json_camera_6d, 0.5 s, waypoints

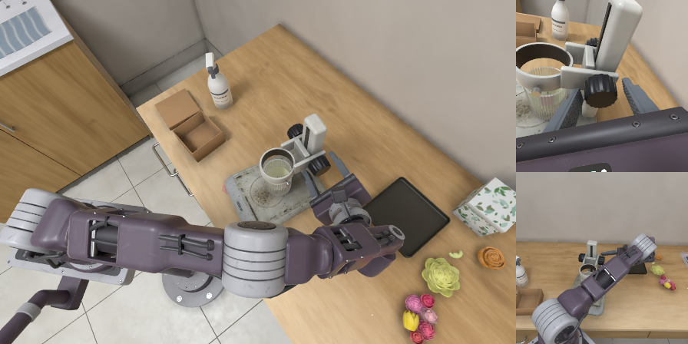R 153 -13 641, -14 -61 78, 76 -58 -31, 66. Camera 754, -9 -42 -90
{"arm": {"position": [0.153, -0.013, 0.641], "rotation": [-0.640, -0.545, -0.542, 0.755, -0.576, -0.313], "gripper": 0.066}}

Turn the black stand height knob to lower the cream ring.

{"arm": {"position": [0.153, -0.012, 0.640], "rotation": [-0.995, -0.032, 0.091, -0.069, -0.429, -0.901], "gripper": 0.066}}
